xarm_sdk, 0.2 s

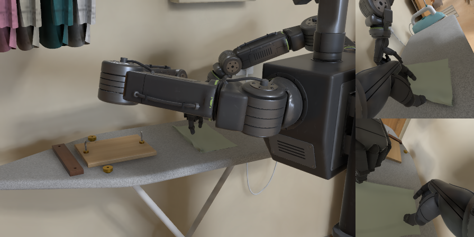R 568 -119 943, -3 6 -100, 81 59 1, 26, tips 12 13 105, 12 66 105, 5 37 62, -8 34 55, -18 33 50. L 472 -14 940, -8 -7 -99, -35 94 -4, 26, tips 13 -13 105, 13 -66 105, 5 -36 63, -8 -34 55, -18 -33 50. Base. Camera -429 895 1405, 70 -64 -32, -68 -74 0
right.set_servo_cartesian([567.8, -118.6, 943.1, 179.5, -3.8, 126.4])
right.set_gripper_position(276)
right.move_thumb(12.4, 12.6, 104.6)
right.move_index(12.4, 65.8, 105.3)
right.move_middle(5.2, 36.9, 61.9)
right.move_ring(-8.0, 34.3, 54.8)
right.move_little(-17.7, 32.9, 49.8)
left.set_servo_cartesian([472.2, -13.9, 940.4, -177.5, -5.7, -159.8])
left.set_gripper_position(271)
left.move_thumb(12.7, -12.8, 104.8)
left.move_index(12.9, -65.9, 105.2)
left.move_middle(5.4, -36.2, 62.7)
left.move_ring(-8.3, -33.9, 55.4)
left.move_little(-17.9, -32.7, 49.8)
base.move(0.0, 0.0, 0.0)

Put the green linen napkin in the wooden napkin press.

right.set_servo_cartesian([541.7, -134.4, 939.1, 179.5, -7.6, 104.9])
right.set_gripper_position(275)
right.move_thumb(12.0, 12.1, 104.9)
right.move_middle(5.2, 37.0, 61.8)
right.move_ring(-8.0, 34.3, 54.6)
right.move_little(-17.5, 32.9, 49.8)
left.set_servo_cartesian([492.0, -17.7, 941.0, -177.5, -9.8, -137.2])
left.set_gripper_position(276)
left.move_thumb(12.7, -12.3, 104.6)
left.move_index(13.1, -66.3, 105.0)
left.move_middle(5.4, -36.2, 62.8)
left.move_ring(-8.3, -34.5, 55.3)
left.move_little(-17.2, -32.5, 49.8)
base.move(-0.1, 0.0, 0.0)
